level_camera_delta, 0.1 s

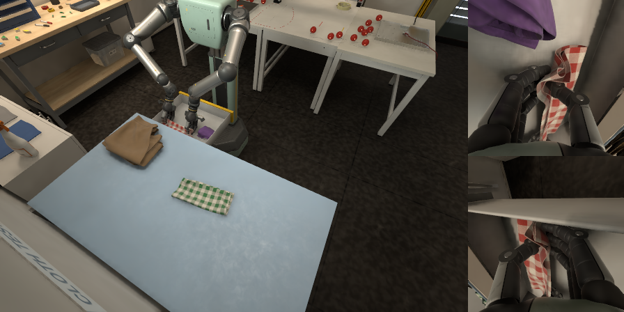R -475 1116 1149, -23 88 -41, 42 48 77, 1, tips 0 -10 144, 23 2 145, 0 8 148, -23 2 145. L -304 1118 1053, -24 88 -41, -44 -48 -76, 0, tips 0 7 145, 23 -1 145, 0 -11 149, -23 0 145. Base. Camera 1824, 0 80 60, 100 0 0

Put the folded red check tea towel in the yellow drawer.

R502506503505500497499t500508497i500499500m500491497r500498499 L502506503505500497499t500490495i500502499m500511496r500501499
